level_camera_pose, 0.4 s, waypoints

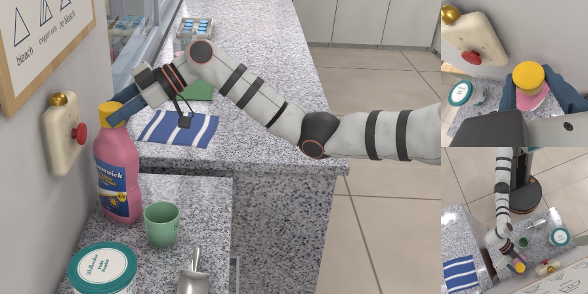R -198 432 820, -82 50 -29, -34 0 94, 48. Camera 684, 1 51 86, 100 -3 0
R450608455418550471466500594048

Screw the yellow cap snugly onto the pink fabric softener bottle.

R450610455419551470466502594039
